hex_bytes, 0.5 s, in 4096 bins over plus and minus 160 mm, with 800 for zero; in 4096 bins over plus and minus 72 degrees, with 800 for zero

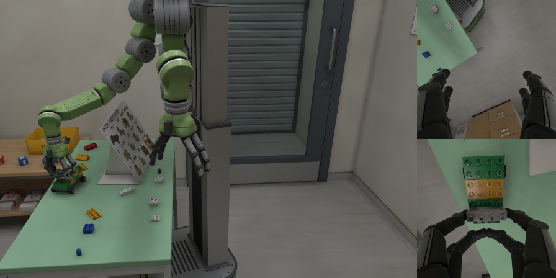R -613 703 1257, 0 100 0, 98 0 -19, 56, tips 18 -35 146, 18 37 146, -18 5 138, -18 -6 139. L -79 426 820, 0 100 0, 89 0 -47, 126, tips 18 74 147, 18 -74 147, -18 -74 147, -18 74 147. Base. Camera 1507, 0 40 92, 100 0 0

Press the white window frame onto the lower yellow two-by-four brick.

7FC7D3816800800800AAF80080080080080080080080A810800800800800800800800800800000800800800800800800800800800800800800800800800
